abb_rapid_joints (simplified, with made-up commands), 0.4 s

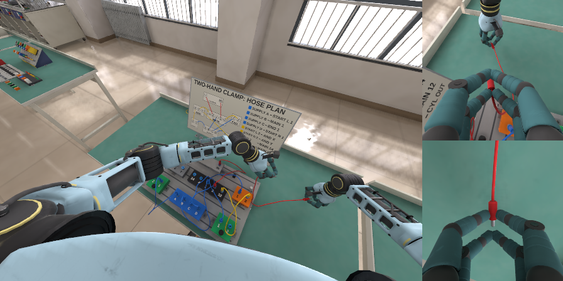R joints 14 59 -42 78 62 -61 -7, 394 -442 39, 0 0 -100, 95 30 0, 5, tips 19 -10 130, 19 11 130, -19 5 130, -19 -5 130. L joints 49 7 -75 81 73 -51 54, 406 -187 215, -6 -71 -70, -100 9 0, 0, tips 18 2 130, 19 -6 133, -19 -8 132, -19 7 133. Torso joints 889. Base. Camera 126 11 767, 58 11 -81, 18 -98 0
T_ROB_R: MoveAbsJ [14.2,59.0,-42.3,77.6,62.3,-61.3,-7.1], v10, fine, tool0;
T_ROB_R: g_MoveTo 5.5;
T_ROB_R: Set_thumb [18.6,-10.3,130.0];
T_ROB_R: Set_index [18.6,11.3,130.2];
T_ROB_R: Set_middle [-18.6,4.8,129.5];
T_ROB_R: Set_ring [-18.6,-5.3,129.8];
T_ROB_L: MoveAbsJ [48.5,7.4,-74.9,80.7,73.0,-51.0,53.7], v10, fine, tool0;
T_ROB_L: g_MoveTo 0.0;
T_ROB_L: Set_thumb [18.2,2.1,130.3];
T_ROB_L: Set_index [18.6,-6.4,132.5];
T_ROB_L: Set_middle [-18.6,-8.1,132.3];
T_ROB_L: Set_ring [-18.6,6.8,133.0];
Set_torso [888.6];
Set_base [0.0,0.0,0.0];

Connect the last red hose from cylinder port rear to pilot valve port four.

T_ROB_R: MoveAbsJ [15.8,74.4,-36.6,96.9,75.0,-72.3,1.0], v300, fine, tool0;
T_ROB_R: g_MoveTo 0.0;
T_ROB_R: Set_thumb [18.6,6.7,121.4];
T_ROB_R: Set_index [18.6,-15.4,115.5];
T_ROB_R: Set_middle [-18.6,-18.2,114.6];
T_ROB_R: Set_ring [-18.6,18.6,114.5];
T_ROB_L: MoveAbsJ [59.7,3.5,-73.8,76.7,81.7,-69.0,44.2], v150, fine, tool0;
T_ROB_L: Set_thumb [18.4,-29.7,105.5];
T_ROB_L: Set_index [18.6,40.7,85.5];
T_ROB_L: Set_middle [-18.6,38.9,86.3];
T_ROB_L: Set_ring [-18.6,-41.1,85.0];
